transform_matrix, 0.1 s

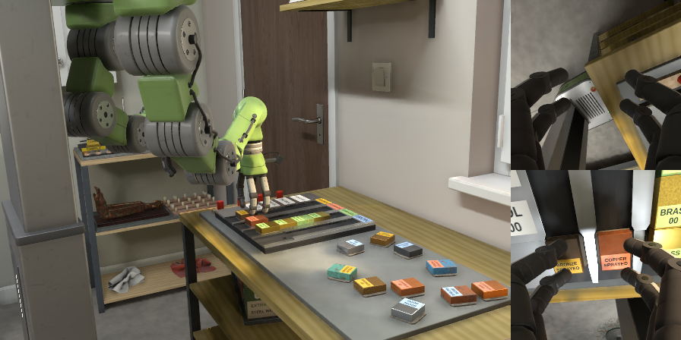R 439 156 74, 0 0 -100, -16 -99 0, 58, tips 19 -37 146, 18 37 147, -18 37 147, -18 -37 147. L 358 445 132, 0 0 -100, 84 -54 0, 58, tips 18 38 147, 18 -37 147, -18 -37 147, -18 36 147. Base. Camera -228 -1062 498, 47 85 -23, 87 -49 -4
right matrix: 0.986 -0.164 -0.004 0.439 -0.164 -0.986 0.003 0.156 -0.004 -0.003 -1.000 0.074; gripper: 0.058; thumb: 0.019 -0.037 0.146; index: 0.018 0.037 0.147; middle: -0.018 0.037 0.147; ring: -0.018 -0.037 0.147
left matrix: 0.539 0.842 -0.001 0.358 0.842 -0.539 -0.001 0.445 -0.001 0.000 -1.000 0.132; gripper: 0.058; thumb: 0.018 0.038 0.147; index: 0.018 -0.037 0.147; middle: -0.018 -0.037 0.147; ring: -0.018 0.036 0.147
base: 0.000 0.000 0.000

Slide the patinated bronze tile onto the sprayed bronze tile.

right matrix: 0.954 -0.300 -0.003 0.438 -0.300 -0.954 0.003 0.095 -0.004 -0.002 -1.000 0.073; gripper: 0.059; index: 0.018 0.038 0.147
left matrix: 0.539 0.842 -0.001 0.358 0.842 -0.539 0.001 0.444 0.001 -0.002 -1.000 0.132; thumb: 0.018 0.037 0.147; ring: -0.018 0.037 0.147
